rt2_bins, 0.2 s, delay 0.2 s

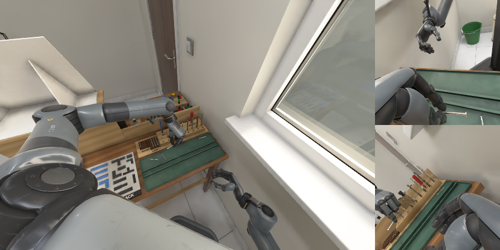R 363 -19 57, -9 98 -17, 99 6 -16, 30, tips 17 23 123, 26 70 125, 6 70 124, -15 70 121. L 457 227 89, -21 17 -96, 9 98 15, 0, tips 17 -39 124, 24 -54 125, 6 -44 69, -13 -41 62. Base. Head 20 48. Camera 124 27 665, 63 23 -74, 34 -94 0

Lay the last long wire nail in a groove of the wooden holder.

0 128 128 128 128 128 128 173 128 128 128 128 128 128 128 128 128 128 128 128 125 145 129 132 131 80 255 128 128 128 128 128 128 128 128 128 128 128 128 128 128 128 128 128
